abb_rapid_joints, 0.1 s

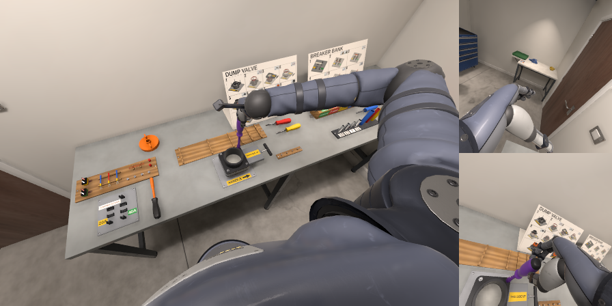R joints 82 57 -101 121 34 -76 99, 520 -243 1127, 9 3 -100, 93 -36 7, 20, tips 13 29 123, 25 65 125, 6 63 125, -11 43 56, -22 42 51. L joints -2 139 22 138 -97 103 14, 396 404 1464, 74 40 -54, 48 -88 0, 96, tips 15 12 123, 21 -106 124, 4 -106 125, -13 -107 122, -28 -104 102. Torso joints 918. Base. Head -22 57. Camera 112 -26 1616, 50 -21 -84, -38 -92 0
T_ROB_R: MoveAbsJ [81.9,57.2,-101.5,121.3,34.0,-75.8,98.7], vmax, fine, tool0;
T_ROB_R: g_MoveTo 19.6;
T_ROB_R: Set_thumb [12.9,29.2,123.3];
T_ROB_R: Set_index [25.2,64.6,125.1];
T_ROB_R: Set_middle [5.8,62.9,124.8];
T_ROB_R: Set_ring [-10.5,42.8,56.4];
T_ROB_R: Set_little [-22.2,41.6,51.1];
T_ROB_L: MoveAbsJ [-1.6,139.0,22.2,138.3,-96.9,102.6,14.2], vmax, fine, tool0;
T_ROB_L: g_MoveTo 96.0;
T_ROB_L: Set_thumb [15.1,12.0,123.1];
T_ROB_L: Set_index [21.1,-105.7,124.2];
T_ROB_L: Set_middle [4.0,-106.2,125.3];
T_ROB_L: Set_ring [-12.5,-106.9,121.5];
T_ROB_L: Set_little [-28.1,-104.4,102.2];
Set_torso [918.4];
Set_base [0.0,0.0,0.0];
Set_head [-22.3,57.3];

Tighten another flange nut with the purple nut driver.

T_ROB_R: MoveAbsJ [79.0,46.2,-98.0,115.2,39.3,-98.4,121.3], vmax, fine, tool0;
T_ROB_R: g_MoveTo 5.0;
T_ROB_R: Set_thumb [19.1,54.3,114.3];
T_ROB_R: Set_index [21.4,46.5,119.0];
T_ROB_R: Set_middle [5.8,54.9,122.1];
T_ROB_R: Set_ring [-10.2,42.6,56.7];
T_ROB_R: Set_little [-21.8,41.6,51.0];
T_ROB_L: MoveAbsJ [-1.9,139.2,22.3,138.1,-96.9,102.5,14.2], vmax, fine, tool0;
Set_head [-22.2,57.2];
